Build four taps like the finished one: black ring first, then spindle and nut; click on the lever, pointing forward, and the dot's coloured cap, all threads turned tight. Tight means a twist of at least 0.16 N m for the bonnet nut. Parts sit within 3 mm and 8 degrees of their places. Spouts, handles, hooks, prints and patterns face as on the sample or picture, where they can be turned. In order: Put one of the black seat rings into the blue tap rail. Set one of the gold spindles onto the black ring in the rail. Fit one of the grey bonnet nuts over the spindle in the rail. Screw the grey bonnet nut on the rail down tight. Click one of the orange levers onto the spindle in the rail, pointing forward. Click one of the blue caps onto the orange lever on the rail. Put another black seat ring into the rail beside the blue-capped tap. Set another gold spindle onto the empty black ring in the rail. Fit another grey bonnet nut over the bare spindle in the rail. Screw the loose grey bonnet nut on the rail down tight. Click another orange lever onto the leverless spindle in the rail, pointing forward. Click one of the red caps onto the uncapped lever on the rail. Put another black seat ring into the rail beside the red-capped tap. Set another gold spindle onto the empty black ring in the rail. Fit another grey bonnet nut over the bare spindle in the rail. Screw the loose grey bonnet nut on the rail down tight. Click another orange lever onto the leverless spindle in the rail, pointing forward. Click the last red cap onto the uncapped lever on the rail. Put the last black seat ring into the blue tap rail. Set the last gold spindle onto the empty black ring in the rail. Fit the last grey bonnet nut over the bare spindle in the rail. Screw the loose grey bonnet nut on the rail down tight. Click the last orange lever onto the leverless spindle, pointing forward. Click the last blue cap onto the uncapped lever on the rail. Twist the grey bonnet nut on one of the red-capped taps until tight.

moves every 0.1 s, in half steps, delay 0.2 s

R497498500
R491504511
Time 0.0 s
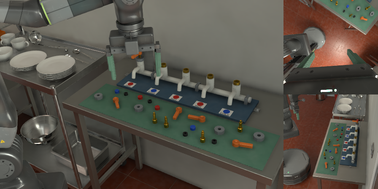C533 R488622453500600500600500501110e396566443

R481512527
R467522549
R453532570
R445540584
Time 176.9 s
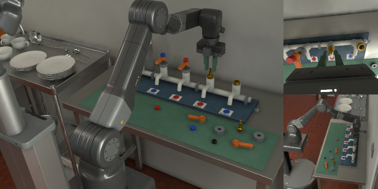C533 R559690577500600500583500445024e497601513

R497512416500476500500
R496534407500470500500
R496544404500466500500
R495544405500466500500
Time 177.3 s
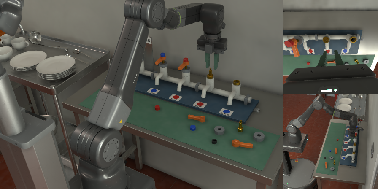C533 R558689561500600500591500459032e496593504

R495544405500468500500
R496544404500468500500
R495542402500468500500
R493542404500468500500
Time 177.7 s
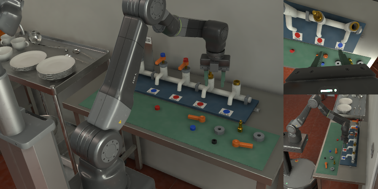C533 R558699540500600501599500483052e496588495

R495542405499468499500
R496542409499470499500
R496540426500476500500
R497536445500484500500
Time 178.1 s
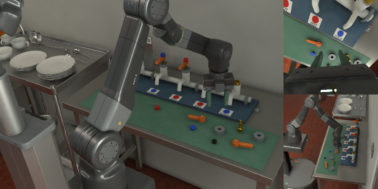C533 R558707523500600500600500504052e499585488

R498528466499492499500
R497520483
R497514494
R499510499500500500500
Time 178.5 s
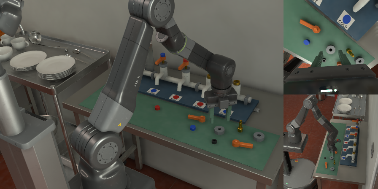C533 R558715512500600500599500514052e502586487

hold
R497500500
hold
hold
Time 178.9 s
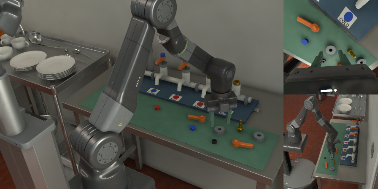C533 R558716512500600500599500514052e503587488

R499514499
R499530499
R499536499
R499528499
R497518497
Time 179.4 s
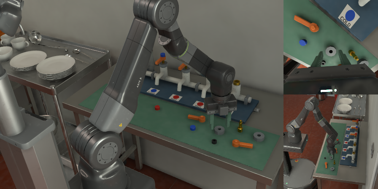C533 R558721512500600500599500514052e505590490

R497510500
R497504500
hold
hold
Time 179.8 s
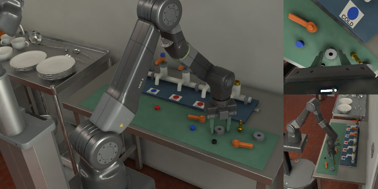C533 R558724512500600500599500514052e507591491

R499498499500500500478
R499500499
hold
hold
hold
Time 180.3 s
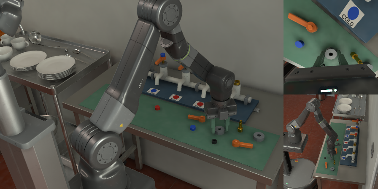C533 R558725512500600500599500514038e507591491

hold
R498480507500498500500
R498460521500492500500
R501440547500462500500
R502430568500430500500
R503424584500412500500
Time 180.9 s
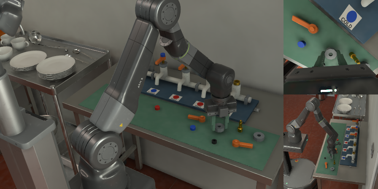C533 R558717517500600500597500526038e503589490

R501424588500408500500
R501428591500406500500
R501432593501406501500
R501438596501406501500
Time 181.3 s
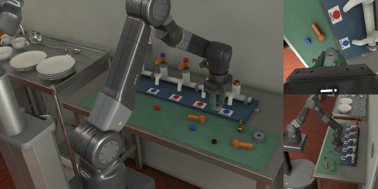C533 R558704533500600499567500574038e497587494

R502446600503406500500
R502458606501406499500
R504470608500410500500
R502482598500420500500
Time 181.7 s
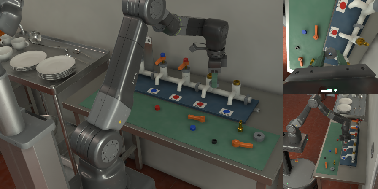C533 R559691554500600500503500600038e496592502

R503490581503432500500
R500494558503456500500
R501496535500480500500
R500502520500492500500
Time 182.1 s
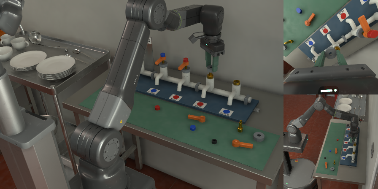C533 R559688575500600500449500586038e497600512

R498504507
R499502501
hold
hold
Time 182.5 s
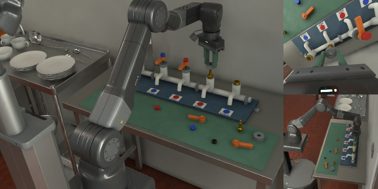C533 R559688578500600500446500584038e497602514

R499514499
R497528497
R497530497
R499522499
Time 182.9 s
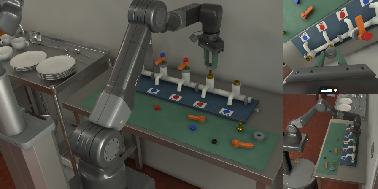C533 R559692578500600499446500584038e498603515

R500522497
R500524497
R499522499
R499518499
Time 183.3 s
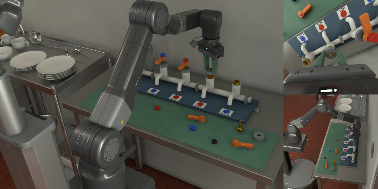C533 R559697578500600500446500584038e499605516

hold
hold
R499502499500540500500
R499502499500582500500
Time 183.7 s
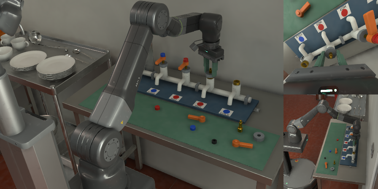C533 R559699578500600500448500585038e499605516

R499502499500606500500
R499502499500616500500
R499502499500620500500
R499502499500622500500
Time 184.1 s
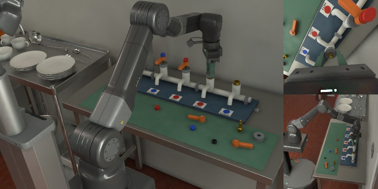C533 R559699578500600500512500599038e499605516

R499502499500622500500
R499502499499622499500
R499502499499622499500
R499502499500622500500
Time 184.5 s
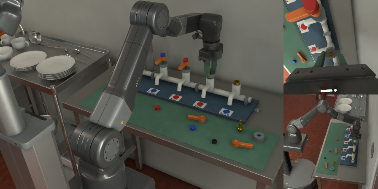C533 R559699578500600500584500554038e499605516

R499502499500622500500
R499502499500622500500
R499502499500622500500
R499502499500622500500
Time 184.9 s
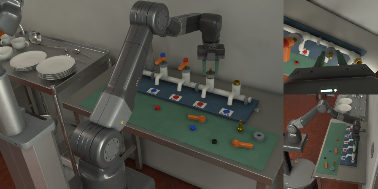C533 R559699578500600500595500469038e499605516

R499502499500622500500
R499502499500622500500
R499502499500622500500
R499502499500622500500
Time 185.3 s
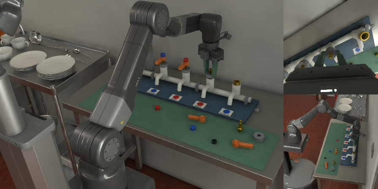C533 R559699578500600500536500407038e499605516

R499502499500622500500
R499502499500622500500
R499502499500622500500
R499502499500622500500
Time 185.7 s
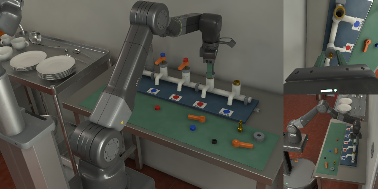C533 R559699578500600500450500413038e499605516

R499502499500622500500
R499502499500620500500
R499502499500614500500
R499502499500602500514
